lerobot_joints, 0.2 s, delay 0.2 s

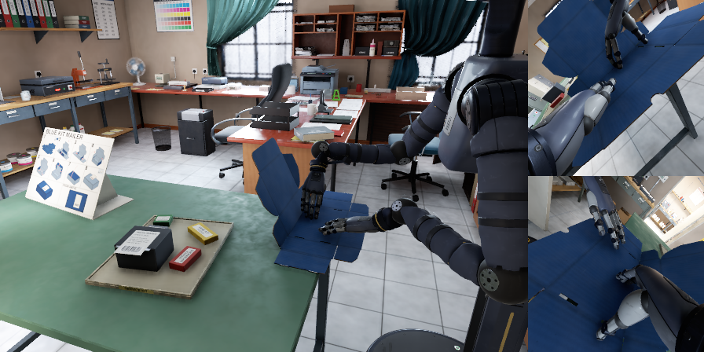R joints 26 20 -30 83 65 -81 -69, 486 -94 835, 1 4 -100, -5 100 4, 96, tips 16 -13 123, 21 104 125, 5 105 126, -12 107 121, -28 105 102. L joints -12 27 -49 120 -29 -57 52, 342 64 808, 21 -5 -98, -95 22 -22, 23, tips 55 -104 74, 27 -143 97, 5 -141 114, -18 -145 97, -40 -123 85. Torso joints 781. Base. Camera 258 1043 1425, 33 -87 -37, -94 -35 -1
{"right_j1.pos": 25.8, "right_j2.pos": 19.8, "right_j3.pos": -29.8, "right_j4.pos": 82.7, "right_j5.pos": 65.2, "right_j6.pos": -81.1, "right_j7.pos": -68.8, "right_grip.pos": 100, "right_thumb_x.pos": 15.7, "right_thumb_y.pos": -12.9, "right_thumb_z.pos": 122.8, "right_index_x.pos": 21.1, "right_index_y.pos": 104.5, "right_index_z.pos": 124.6, "right_middle_x.pos": 5.1, "right_middle_y.pos": 105.5, "right_middle_z.pos": 125.9, "right_ring_x.pos": -12.2, "right_ring_y.pos": 107.0, "right_ring_z.pos": 121.4, "right_little_x.pos": -28.4, "right_little_y.pos": 104.6, "right_little_z.pos": 102.1, "left_j1.pos": -11.6, "left_j2.pos": 27.0, "left_j3.pos": -49.0, "left_j4.pos": 120.3, "left_j5.pos": -28.6, "left_j6.pos": -56.6, "left_j7.pos": 51.6, "left_grip.pos": 24, "left_thumb_x.pos": 55.3, "left_thumb_y.pos": -103.9, "left_thumb_z.pos": 74.1, "left_index_x.pos": 26.7, "left_index_y.pos": -143.2, "left_index_z.pos": 97.0, "left_middle_x.pos": 4.8, "left_middle_y.pos": -140.5, "left_middle_z.pos": 113.9, "left_ring_x.pos": -18.0, "left_ring_y.pos": -145.3, "left_ring_z.pos": 97.0, "left_little_x.pos": -40.3, "left_little_y.pos": -123.1, "left_little_z.pos": 84.9, "t1.pos": 780.6, "forward.pos": 0.0, "left.pos": 0.0, "turn_left.pos": 0.0}

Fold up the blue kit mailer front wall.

{"right_j1.pos": 26.1, "right_j2.pos": 19.2, "right_j3.pos": -30.6, "right_j4.pos": 80.7, "right_j5.pos": 64.0, "right_j6.pos": -80.7, "right_j7.pos": -68.8, "right_grip.pos": 100, "right_thumb_x.pos": 15.4, "right_thumb_y.pos": -10.6, "right_thumb_z.pos": 123.5, "right_index_x.pos": 21.2, "right_index_y.pos": 106.9, "right_index_z.pos": 123.8, "right_middle_x.pos": 1.1, "right_middle_y.pos": 108.9, "right_middle_z.pos": 126.0, "right_ring_x.pos": -12.5, "right_ring_y.pos": 107.8, "right_ring_z.pos": 121.0, "right_little_x.pos": -28.6, "right_little_y.pos": 105.4, "right_little_z.pos": 101.9, "left_j1.pos": -24.8, "left_j2.pos": 21.6, "left_j3.pos": -57.6, "left_j4.pos": 123.2, "left_j5.pos": -48.9, "left_j6.pos": -60.4, "left_j7.pos": 56.4, "left_grip.pos": 29, "left_thumb_x.pos": 55.4, "left_thumb_y.pos": -103.9, "left_thumb_z.pos": 74.0, "left_index_x.pos": 26.7, "left_index_y.pos": -143.1, "left_index_z.pos": 97.2, "left_middle_x.pos": 4.3, "left_middle_y.pos": -152.2, "left_middle_z.pos": 103.2, "left_ring_x.pos": -18.1, "left_ring_y.pos": -145.3, "left_ring_z.pos": 97.1, "left_little_x.pos": -40.4, "left_little_y.pos": -123.1, "left_little_z.pos": 84.9, "t1.pos": 779.8, "forward.pos": 0.1, "left.pos": 0.0, "turn_left.pos": 0.0}
